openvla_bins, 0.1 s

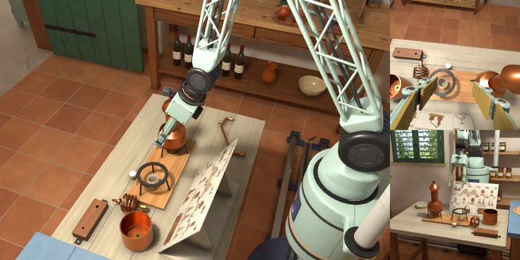R -110 12 1267, -41 52 75, 38 -65 66, 90. Camera 1195, 3 -71 -70

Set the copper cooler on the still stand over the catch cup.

124 146 122 128 123 123 143
